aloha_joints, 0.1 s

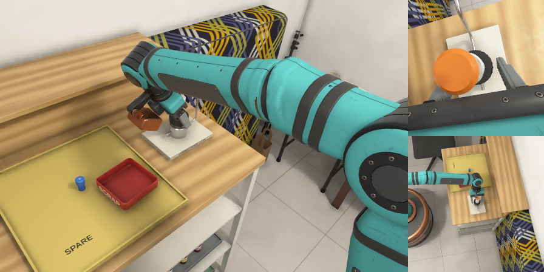R joints 18 11 98 -30 72 -82, 693 -316 879, -13 -46 -88, -96 28 0, 71. Camera 311 295 1438, 33 -68 -65, -86 -50 10
[0.312, 0.193, 1.710, -0.528, 1.261, -1.424, 0.65]

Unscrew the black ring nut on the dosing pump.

[0.340, 0.308, 1.554, -0.409, 1.576, -0.913, 0.65]
